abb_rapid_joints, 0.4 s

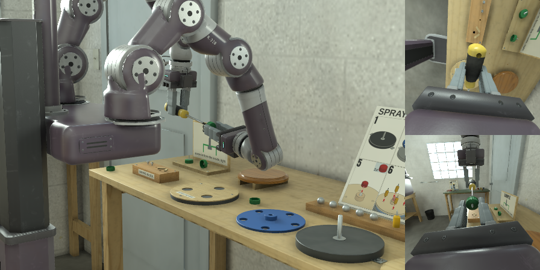R joints 5 42 71 49 -92 -101 -169, 418 -1 201, 0 98 17, 99 -2 13, 29. L joints -5 19 12 111 -9 39 -77, 416 178 234, -1 10 -99, 100 1 -1, 33. Torso joints 821. Base. Camera -526 -1237 447, 58 80 -17, 81 -59 1
T_ROB_R: MoveAbsJ [5.1,41.8,71.0,48.6,-91.8,-101.2,-168.9], vmax, fine, tool0;
T_ROB_R: g_MoveTo 28.9;
T_ROB_L: MoveAbsJ [-5.4,19.5,12.0,111.1,-9.2,38.9,-77.0], vmax, fine, tool0;
T_ROB_L: g_MoveTo 32.8;
Set_torso [821.0];
Set_base [0.0,0.0,0.0];

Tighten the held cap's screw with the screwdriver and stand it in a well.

T_ROB_R: MoveAbsJ [5.1,41.9,70.9,48.6,-91.9,-101.2,-168.9], vmax, fine, tool0;
T_ROB_R: g_MoveTo 19.1;
T_ROB_L: MoveAbsJ [-6.6,19.8,12.1,110.9,-9.6,38.8,-75.7], vmax, fine, tool0;
T_ROB_L: g_MoveTo 0.0;
